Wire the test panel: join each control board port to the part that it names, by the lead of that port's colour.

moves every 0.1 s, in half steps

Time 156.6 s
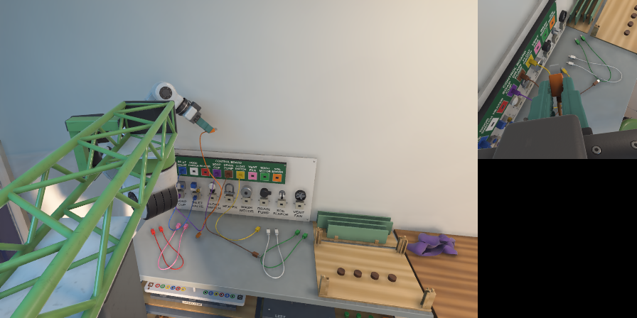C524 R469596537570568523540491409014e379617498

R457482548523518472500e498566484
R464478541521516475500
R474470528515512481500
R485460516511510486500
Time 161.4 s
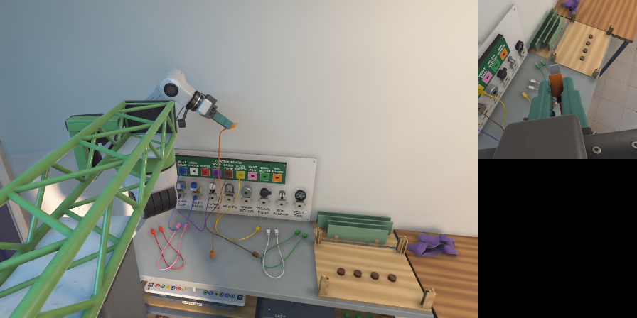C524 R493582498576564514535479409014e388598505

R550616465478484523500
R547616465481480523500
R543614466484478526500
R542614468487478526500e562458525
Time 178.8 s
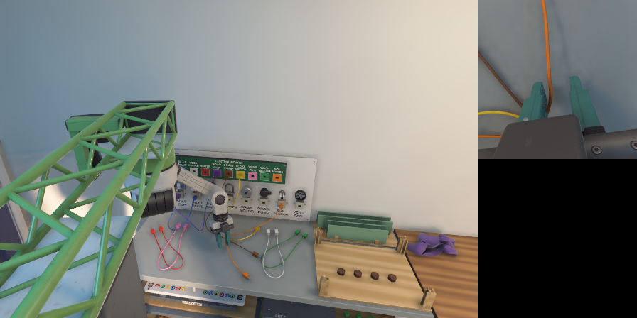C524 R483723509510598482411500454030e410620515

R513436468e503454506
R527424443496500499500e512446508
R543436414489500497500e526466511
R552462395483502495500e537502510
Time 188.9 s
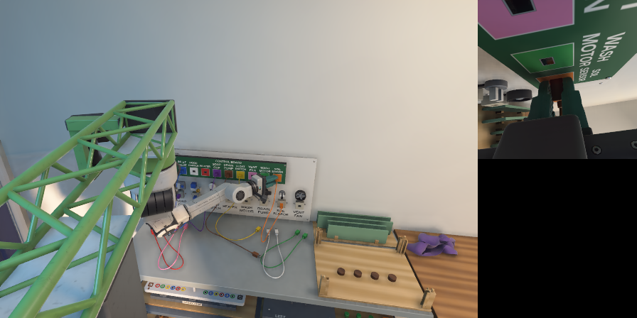C524 R545667563582499557499400500014e425676488

R499500499500498500515
hold
hold
hold
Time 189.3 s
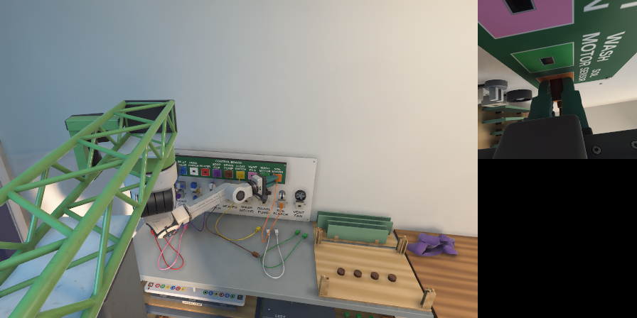C524 R545667563582500557499400500017e425677488

hold
hold
hold
hold
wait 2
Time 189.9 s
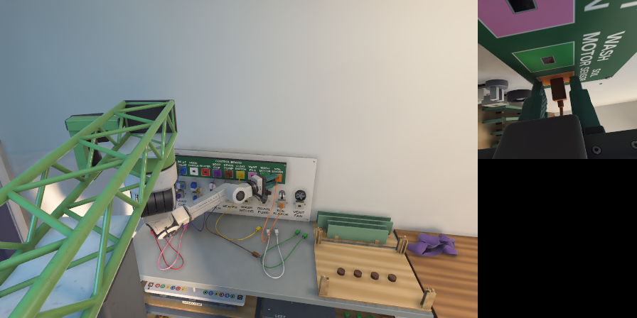C524 R545668562582500558499400500029e425677487

R490496485
R478494465
R461486439
R451476418500502503500
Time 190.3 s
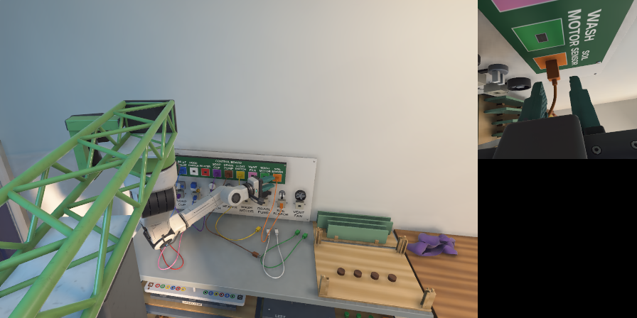C524 R539666553582500558500400500029e423683479

R445468404502510504500
R449470400503520508500
R462488412503532520500e406456518
R477510429505542532500e412432552
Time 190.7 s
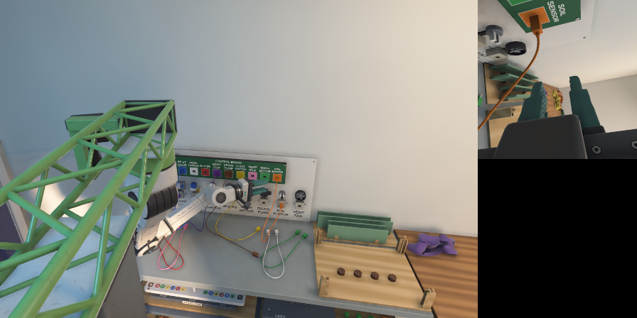C524 R529661534590508543510401497029e409683471

R487530447510544545500e430414577
R492542456511542555500
R498550465513536562500
R498554473513530565500
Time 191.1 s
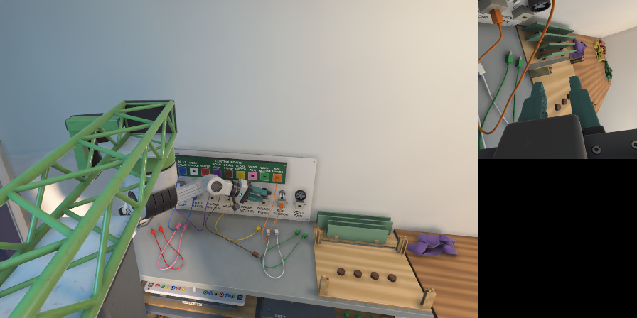C524 R528669526590537522541410484029e398665488

R498558479515524566500e524402591
R497560486515520566500e542402589
R496564493515518566500e562406583
R494570500515516569500
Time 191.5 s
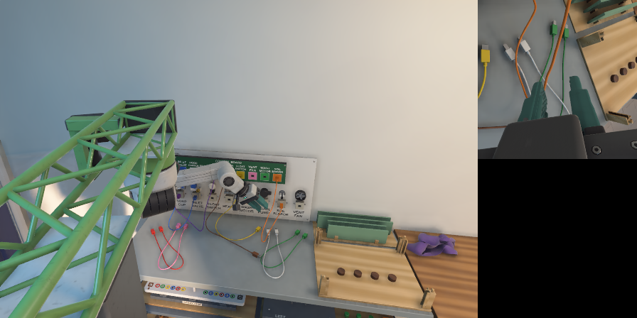C524 R527684523562577515576446465029e406645506

R492578509516516567500
R491584519517516563500
R484590540520518555500e587464530
R482592560522518543500e571480518
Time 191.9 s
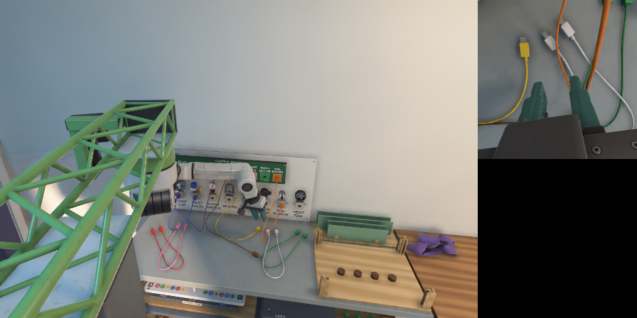C524 R524703529526594522586488450029e426634516

R482584574519516526500e544500506
R488570577513512512500
R490546563
R497526538501500501500
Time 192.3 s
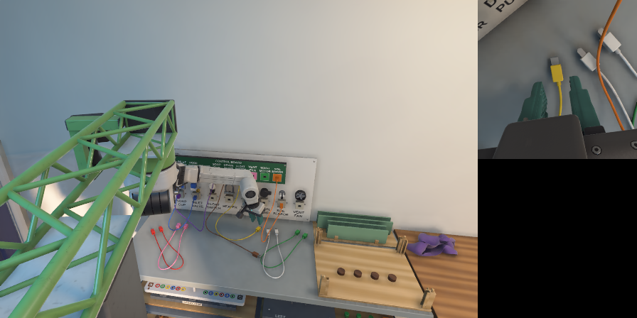C524 R522715542519594528582500443029e432636516

R499510518
hold
hold
hold
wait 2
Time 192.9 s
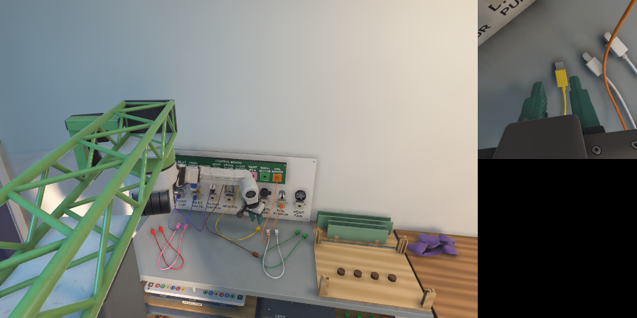C524 R522717545519594528583500444029e433637516

R503508500511500494500
R506518503521500487500
R506530503531500479500
R506534503537500475500
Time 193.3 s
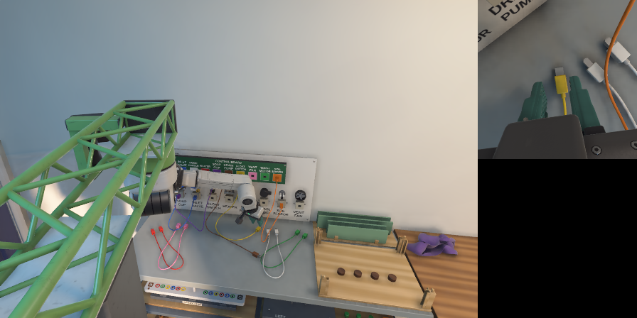C524 R523719545525590537583500444029e429641514

R506534500537500475500
R506530500533500476500e471558467
R503524500522500485500
R500516500508500494470
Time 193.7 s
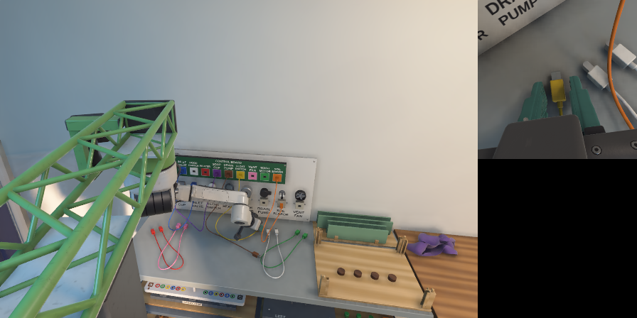C524 R524727545539571558583500444029e424652508

R500508500
hold
hold
R500500500
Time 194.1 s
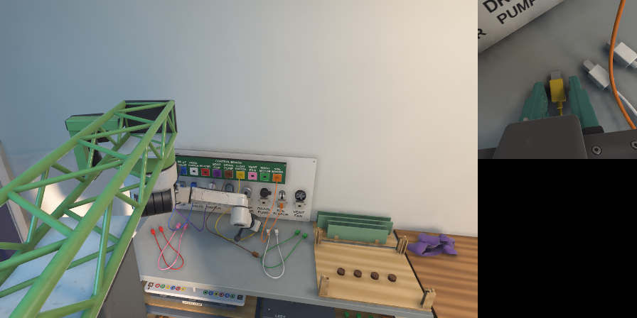C524 R524728545540571558583500444028e424653507

hold
hold
hold
hold
hold
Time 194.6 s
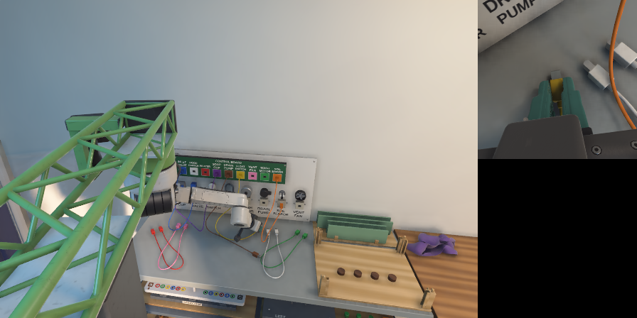C524 R524728545540571558583500444014e424653507

R495488487
R489472473
R475454451
R457444432e447484494
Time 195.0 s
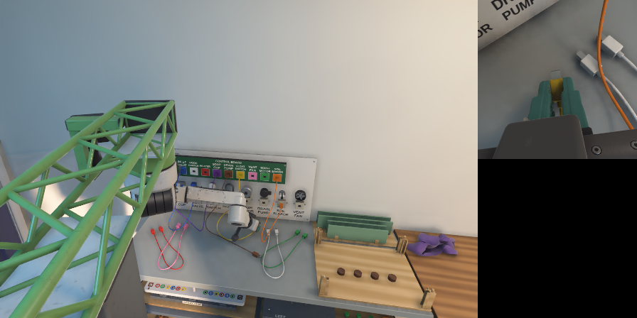C524 R520721538540571558583500444014e419652507

R438448417496494504500e443484490
R424458412488486510500e450488489
R417464410482480513500e454492487
R413466412478476515500e460494487
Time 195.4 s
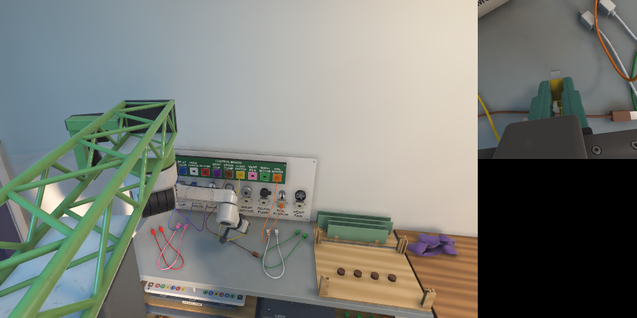C524 R504712519529578555588501452014e408649504

R403466419474474516500e457492484
R395466431471472516500e450486483
R386466458474472513500e430476475
R381468486479474510500e411466463
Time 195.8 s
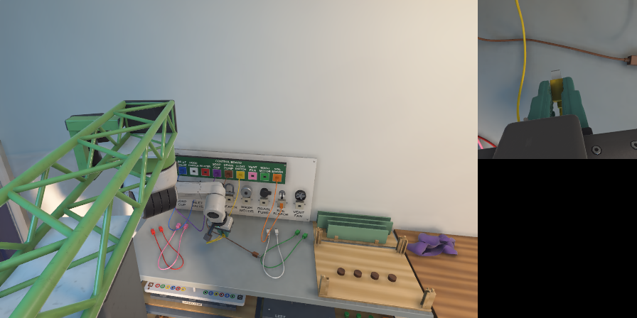C524 R481705508511590543595503470014e396646500

R385474526490480505500e401452453
R397480565503484500500e404448448
R418488596515488495500e424458450
R441494615527492492500e446474458
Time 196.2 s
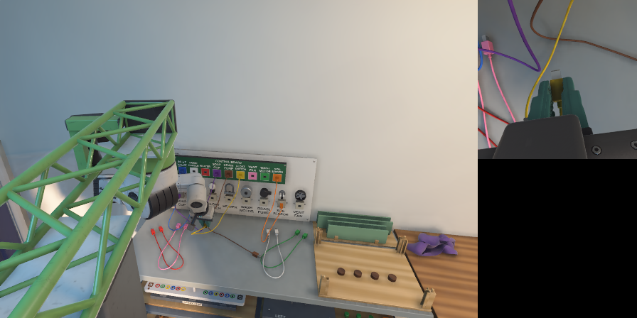C524 R462701522507587548598503480014e377637490

R464500626534494491500e471492473
R483502632535496489500e491508486
R502504632532498492500e513516507
R515504630525498494500e530518523
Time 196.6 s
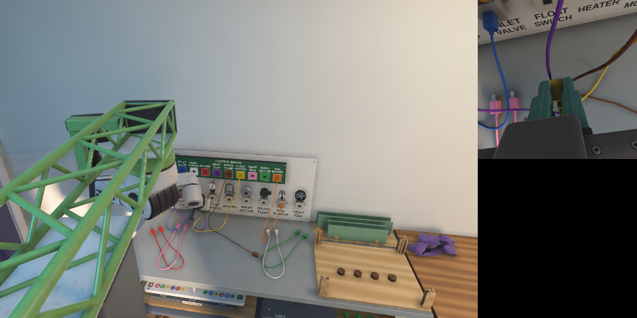C524 R459702550511574567599501483014e374637487

R525506620514500497500e542512537
R526506604507500498500e547502544
R522504576
R514502546
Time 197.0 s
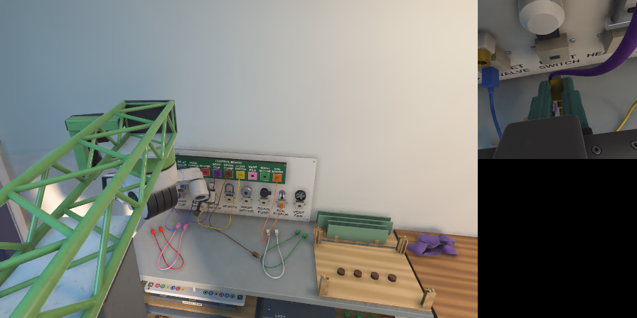C524 R463703569511570570599501484014e383638495

R506502522
hold
R503500500
hold
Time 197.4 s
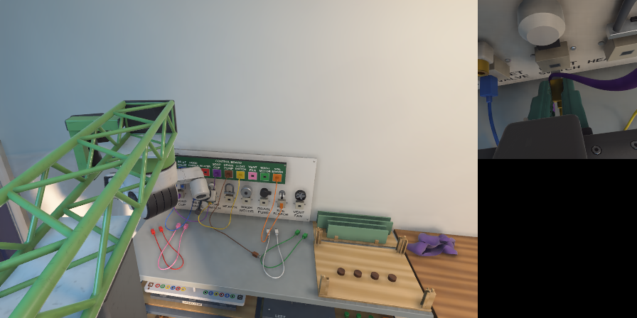C524 R464704571512570570599500483014e384638496

hold
hold
hold
hold
R498500487497500500500
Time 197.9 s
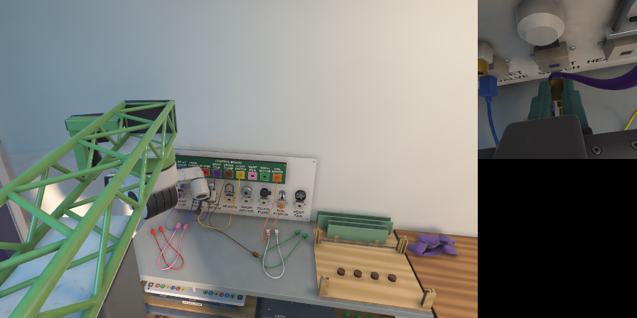C524 R464704571512570570599500483014e384638496

R495500470
R490498444494500500500e477496481
R486498421490500502500e470492477
R483498410489500503500e467496471
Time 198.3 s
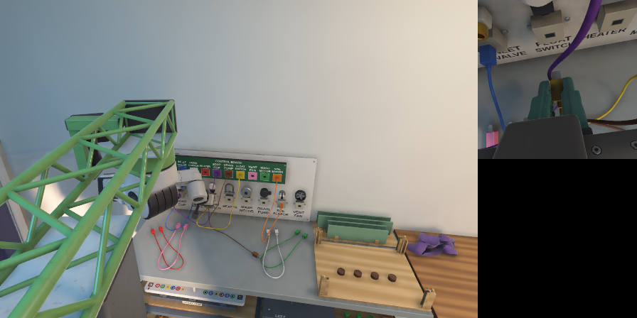C524 R462703560511573567599500483014e380637493

R480498407489500503500e467498468
R473492409490500502500e462490464
R468488412490500502500e458482463
R466486416490500502500e461480463
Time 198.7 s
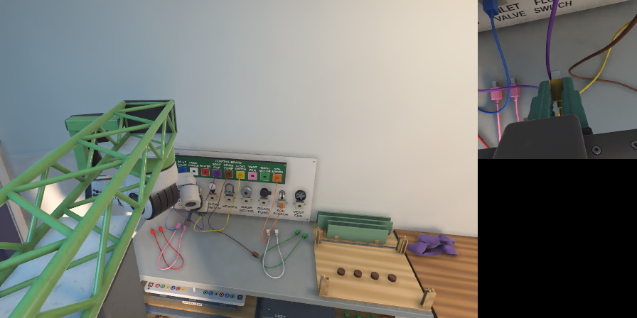C524 R456702539510578561599500483014e372635485

R470488424490500502500
R477490445492500503500
R486494465
R494498483497500500500
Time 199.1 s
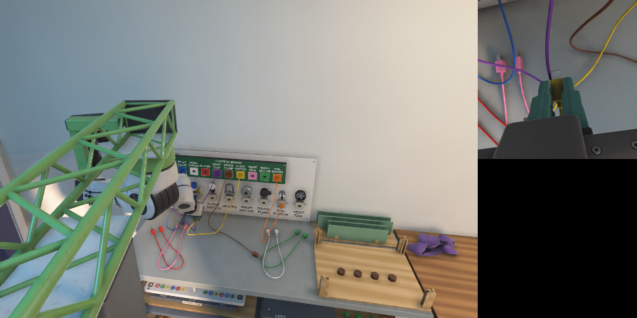C524 R451700528509581557599501483014e367633479

hold
hold
hold
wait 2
R498496487497500500500
